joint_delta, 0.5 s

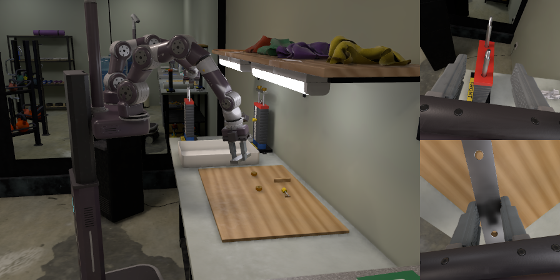R joints 46 28 36 79 12 29 81, 396 -504 223, 18 -4 -98, 67 -73 15, 32. L joints 6 13 53 58 103 -57 114, 557 423 418, 26 85 -46, 95 -30 -2, 65. Torso joints 884. Base. Camera -276 -1707 662, 40 88 -26, 91 -41 0

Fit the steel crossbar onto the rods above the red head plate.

R305371545598465482271468 L333297625684367472644500 T504 B500500500
